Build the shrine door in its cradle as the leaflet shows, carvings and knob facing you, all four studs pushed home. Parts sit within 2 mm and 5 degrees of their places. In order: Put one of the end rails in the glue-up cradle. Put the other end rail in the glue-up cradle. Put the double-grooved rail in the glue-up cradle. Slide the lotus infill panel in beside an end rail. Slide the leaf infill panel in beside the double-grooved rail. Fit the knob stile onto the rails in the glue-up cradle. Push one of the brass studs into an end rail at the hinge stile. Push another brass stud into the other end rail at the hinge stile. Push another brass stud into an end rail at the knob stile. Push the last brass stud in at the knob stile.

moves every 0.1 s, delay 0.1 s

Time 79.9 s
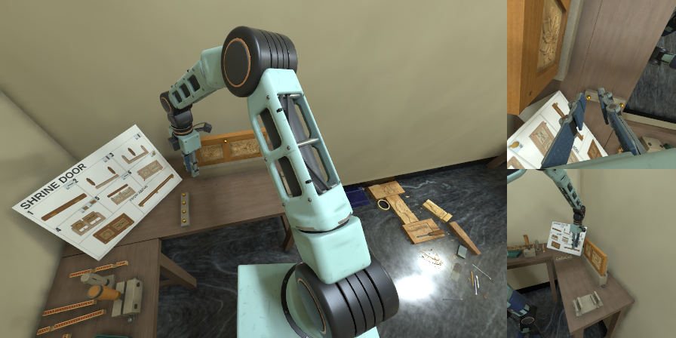C553 R437661365495599488572496431027e498542329

R475538487504489500500
R484531492505492500500
R492521496504494500500
R498509498502497500500
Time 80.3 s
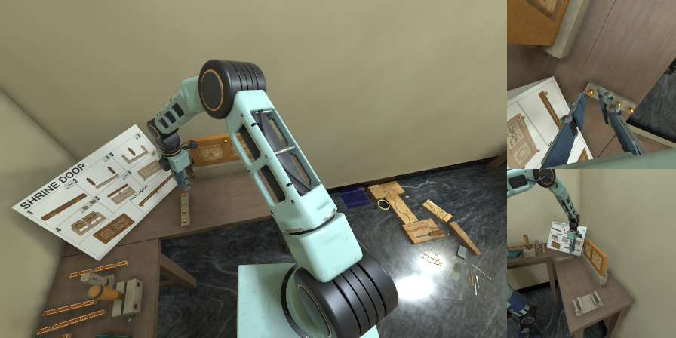C553 R427677360496600492582499443027e488552329

hold
hold
hold
R498509499500500501500
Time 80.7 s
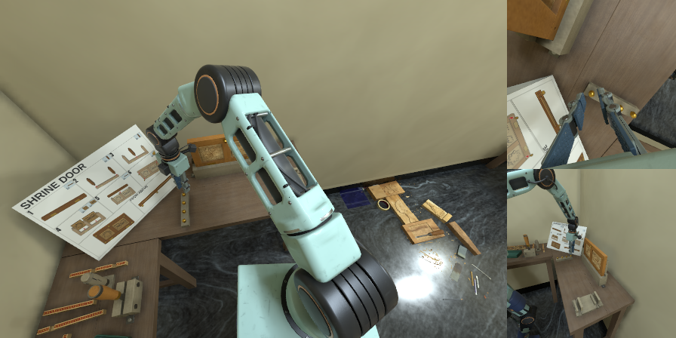C553 R426679360496600494584500445027e486553329

R497517498
R498522498499500501500
R498519499
R500512499
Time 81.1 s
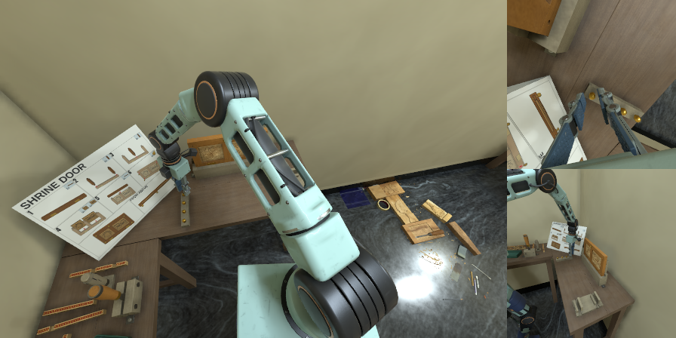C553 R425685359495600493584500445027e485557330

hold
hold
hold
R500500500500499500474
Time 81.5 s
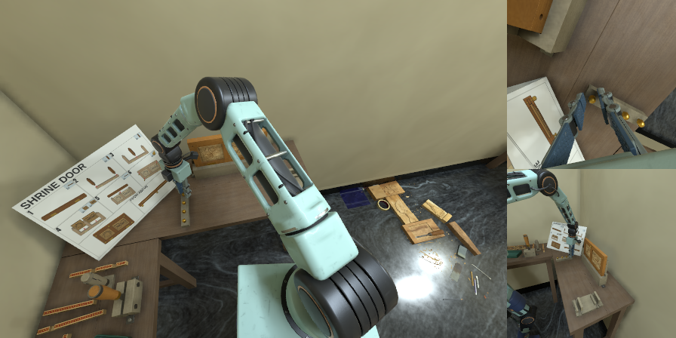C553 R425688359495600493584500445027e485559331

hold
R500500500500500500500
hold
hold
